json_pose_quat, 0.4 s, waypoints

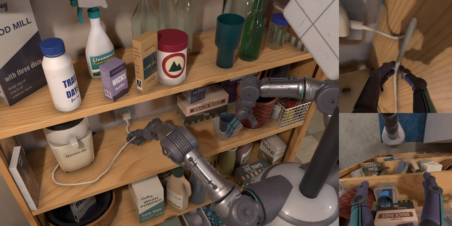R 275 18 184, 0 0 -100, 0 100 0, 83, tips 0 -50 96, 8 49 97, -8 49 97. L 513 341 32, 57 43 -70, -55 -43 -71, 2, tips 0 9 98, 8 -4 99, -8 -6 99. Camera -321 539 927, 69 -30 -67, -39 -92 0
{"right": {"position": [0.275, 0.018, 0.184], "rotation": [0.001, 0.000, -1.000, 0.000], "gripper": 0.083, "thumb": [0.000, -0.050, 0.096], "index": [0.008, 0.049, 0.097], "middle": [-0.008, 0.049, 0.097]}, "left": {"position": [0.513, 0.341, 0.032], "rotation": [0.345, -0.828, 0.407, -0.172], "gripper": 0.002, "thumb": [0.000, 0.009, 0.098], "index": [0.008, -0.004, 0.099], "middle": [-0.008, -0.006, 0.099]}}

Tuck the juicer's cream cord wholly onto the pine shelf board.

{"right": {"rotation": [0.000, 0.000, -1.000, 0.000]}, "left": {"position": [0.564, 0.301, 0.031], "rotation": [0.411, -0.791, 0.401, -0.212], "gripper": 0.000, "thumb": [0.000, -0.009, 0.089], "index": [0.008, 0.010, 0.091], "middle": [-0.008, 0.008, 0.092]}}
